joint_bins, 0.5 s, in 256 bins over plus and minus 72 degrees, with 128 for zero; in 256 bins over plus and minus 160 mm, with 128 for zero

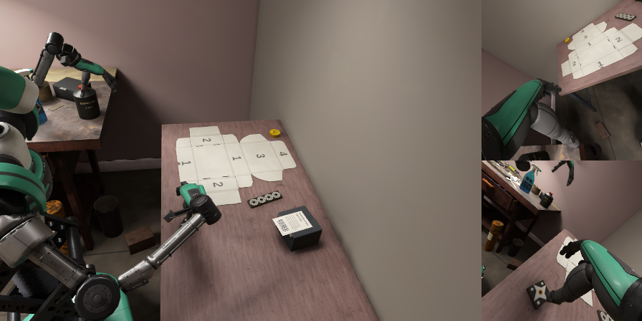R joints 41 44 -29 89 107 -79 -63, 482 -150 979, -2 37 -93, 6 93 37, 83, tips 15 -2 124, 24 95 126, 6 96 125, -10 40 66, -21 39 60. L joints 4 59 47 134 75 -111 20, 329 390 1159, 0 0 -100, -100 0 0, 96, tips 15 12 123, 21 -106 124, 4 -106 125, -13 -107 122, -28 -104 102. Torso joints 298. Base. Camera 252 -904 1805, 39 68 -63, 89 -45 6

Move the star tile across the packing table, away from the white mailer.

124 135 121 146 101 148 167 213 128 126 128 128 128 128 128 128 128 128 129 128 128 128 127 128 128 128 128 128 128 128 255 128 128 128 128 128 128 128 128 128 128 128 128 128 128 128 128 128 128 128
